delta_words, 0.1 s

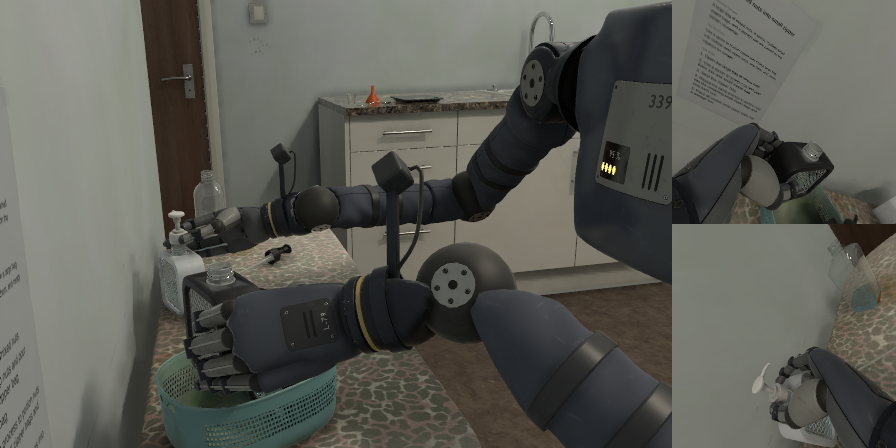R -255 283 951, -80 15 -58, -55 20 81, 49, tips 15 24 125, 23 61 123, 4 114 124, -13 112 120, -28 103 103. L -99 239 517, -50 44 75, 85 6 53, 34, tips 15 -21 124, 21 -71 126, 4 -70 125, -13 -70 122, -28 -88 110. Camera 1126, -1 27 96, 100 3 0

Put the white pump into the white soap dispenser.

R left 1 down 5 near 1 tipright 1 close 15t503515497i498487495m500500500r500500500l500500500 L right 0 close 15t502465488i499519495m500510497r500506499l500499500
